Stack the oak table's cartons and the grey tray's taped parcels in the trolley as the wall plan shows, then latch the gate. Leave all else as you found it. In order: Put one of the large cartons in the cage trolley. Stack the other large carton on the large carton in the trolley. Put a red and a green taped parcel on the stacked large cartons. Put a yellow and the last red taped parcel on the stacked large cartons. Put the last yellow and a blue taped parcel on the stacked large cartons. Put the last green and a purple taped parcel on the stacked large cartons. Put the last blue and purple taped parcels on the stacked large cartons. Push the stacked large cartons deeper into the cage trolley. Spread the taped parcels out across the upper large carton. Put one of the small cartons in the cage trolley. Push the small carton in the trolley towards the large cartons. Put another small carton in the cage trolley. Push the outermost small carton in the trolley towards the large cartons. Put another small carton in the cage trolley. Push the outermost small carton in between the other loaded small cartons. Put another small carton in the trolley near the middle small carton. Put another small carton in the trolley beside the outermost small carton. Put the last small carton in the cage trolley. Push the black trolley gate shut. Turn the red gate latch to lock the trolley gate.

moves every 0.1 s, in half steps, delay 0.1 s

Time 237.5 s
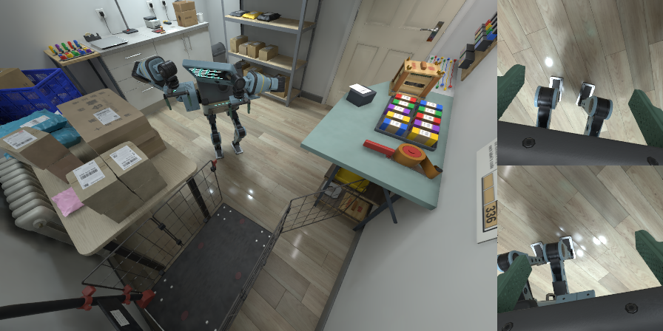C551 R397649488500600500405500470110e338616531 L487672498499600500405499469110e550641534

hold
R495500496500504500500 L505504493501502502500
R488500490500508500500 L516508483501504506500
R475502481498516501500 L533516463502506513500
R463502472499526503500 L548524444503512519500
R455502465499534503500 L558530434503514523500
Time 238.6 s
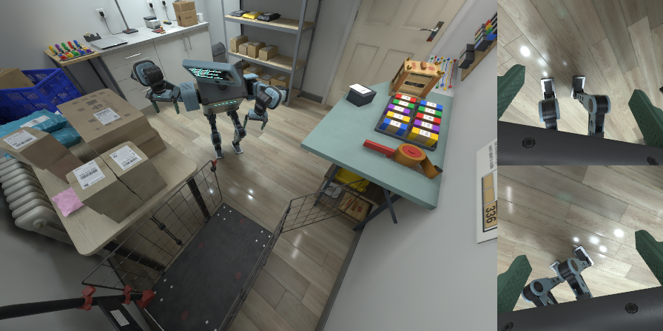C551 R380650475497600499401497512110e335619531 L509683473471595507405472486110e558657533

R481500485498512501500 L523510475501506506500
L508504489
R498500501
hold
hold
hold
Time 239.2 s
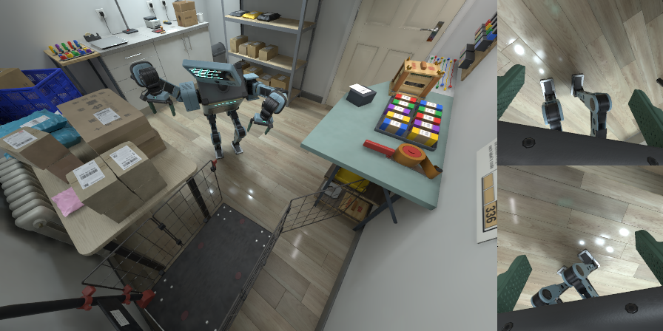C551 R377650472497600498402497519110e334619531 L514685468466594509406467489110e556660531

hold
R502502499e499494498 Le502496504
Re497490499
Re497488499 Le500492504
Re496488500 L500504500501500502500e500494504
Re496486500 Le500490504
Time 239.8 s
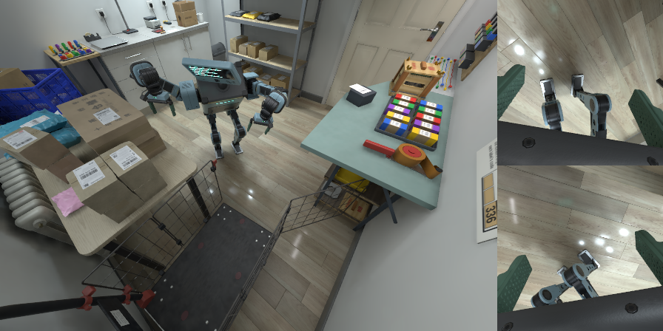C551 R377650472497600498402497519110e334617531 L514685468466594509406467489110e556659532

Re496482500 Le500488504
R498502501e494480501 Le498486505
Re494476501 Le499484507
R500502500e493476499 Le497482508
Re493474499 Le496482506
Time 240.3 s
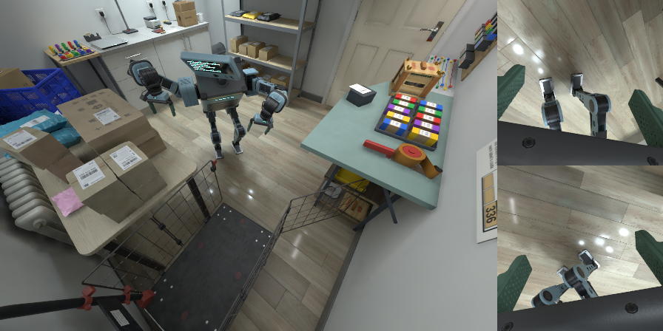C551 R377650472497600498402497519110e332612532 L514685468466594509406467489110e556655533

Re493470499 Le495480507
Re493468499 L498502501e495478507
R500502500500502500500e493466499 Le493476508
Re495466498 Le493476508
Re495466498 Le493476508
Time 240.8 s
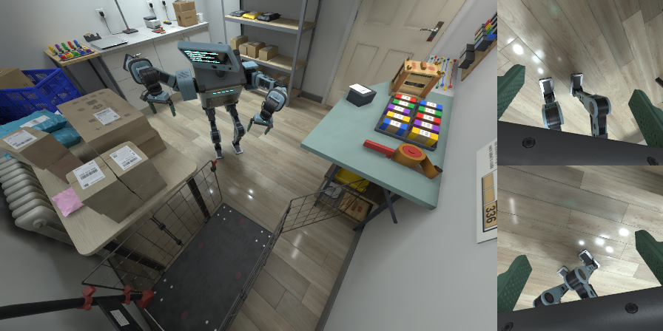C551 R377650472497600498402497520110e330604532 L514685468466594509406467489110e554649535

Re495466498 Le492476506
Re495466498 Le490476507
R498500501e496466497 Le490476507
Re496466497 Le490476507
Re498466496 Le489476505
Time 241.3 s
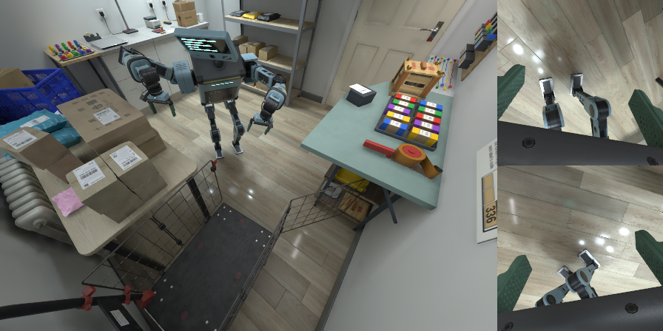C551 R377651472497600498402497520110e329594531 L514685468466594509406467489110e551642537

R500500500e498468496 Le489476505
Re498470496 Le489478505
Re500470496 Le489478505
R501500502e500470496 L500500500e489480505
Re500470496 Le488480504
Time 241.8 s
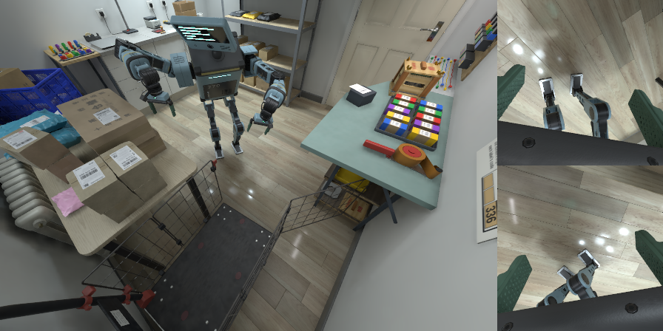C551 R377651472497600498402497520110e329586530 L514685468466594509406467489110e548636538

Re501472493 Le488480504
Re501472493 L498500501e488480504
Re501472493 Le488480504
Re501472493 L500498500e487480502
Re503472492 Le486480503
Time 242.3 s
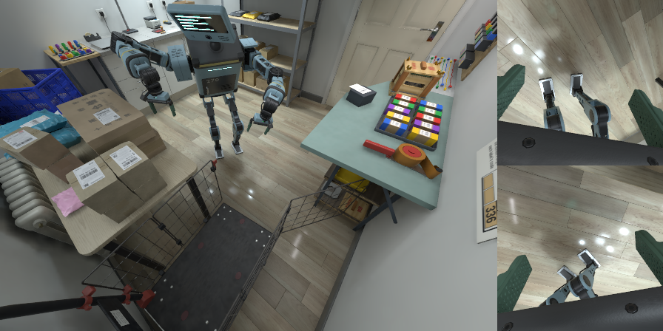C551 R377650472497600498402497520110e329578528 L513685468466594509406467489110e544630539

R498498501e503470492 Le485480501
Re503472492 Le485480501
Re504474491 Le485480501
Re504474491 Le483482502
Re503478492 L500498500e485484501
